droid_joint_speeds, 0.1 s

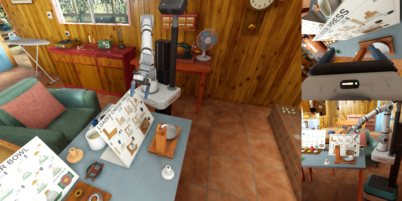R joints -38 -7 128 -25 28 -28, 438 240 272, 55 17 -82, -84 13 -53, 110. Torso joints 440. Base. Camera 980 810 789, -61 -54 -58, -64 77 -4

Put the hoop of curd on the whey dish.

[0.70, -0.04, -0.34, 1.23, 0.19, -1.10, 0.00, 0.000, 0.000, 0.000, 0.00]
